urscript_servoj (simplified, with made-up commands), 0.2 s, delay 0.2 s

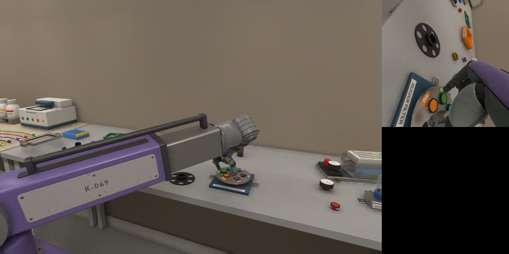R joints 40 98 131 42 -89 -114, 618 -312 59, 38 -15 -91, 37 93 0, 25, tips 15 15 122, 15 77 123, 7 33 76, -8 30 69, -18 31 60. Torso joints 516. Base. Camera -132 -501 431, 88 38 -27, 40 -92 0
servoj([0.6999, 1.7064, 0.131, 0.7412, -1.5490, -1.9912])
rq_move(187)
set_thumb([0.015, 0.015, 0.122])
set_index([0.015, 0.077, 0.123])
set_middle([0.007, 0.033, 0.076])
set_ring([-0.008, 0.030, 0.069])
set_little([-0.018, 0.031, 0.060])
set_torso([0.516])
set_base([0.000, 0.000, 0.0000])

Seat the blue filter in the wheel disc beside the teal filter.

servoj([0.5683, 1.7598, 0.091, 0.7200, -1.4820, -1.8869])
rq_move(169)
set_thumb([0.015, 0.013, 0.123])
set_index([0.015, 0.083, 0.123])
set_middle([0.006, 0.036, 0.084])
set_ring([-0.008, 0.030, 0.076])
set_little([-0.018, 0.032, 0.070])
set_base([0.000, 0.000, 0.0001])
